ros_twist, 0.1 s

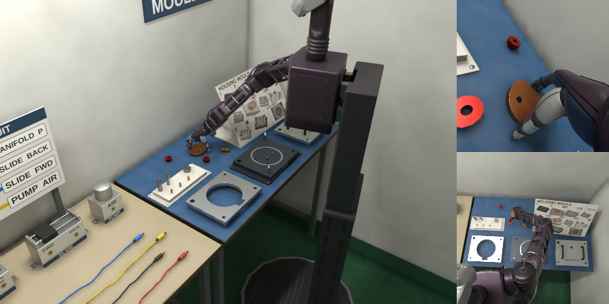R 554 -181 16, -1 0 -100, 99 12 -1, 79, tips 13 -7 104, 20 85 106, 5 85 105, -8 33 56, -17 32 50. Base. Camera -141 1213 1070, 30 -76 -57, -93 -37 0

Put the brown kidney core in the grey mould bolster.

twist: {linear: {x: 0.000, y: 0.000, z: 0.000}, angular: {x: 0.00, y: 0.00, z: 0.00}}
gripper: {position: 0.073}
thumb: {thumb_x: -0.001, thumb_y: 0.051, thumb_z: -0.002}
index: {index_x: 0.000, index_y: -0.035, index_z: -0.001}
middle: {middle_x: 0.000, middle_y: -0.051, middle_z: 0.000}
ring: {ring_x: 0.000, ring_y: 0.000, ring_z: 0.000}
little: {little_x: 0.000, little_y: 0.000, little_z: 0.000}
cmd_vel: {linear: {x: 0.000, y: 0.000}, angular: {z: 0.00}}
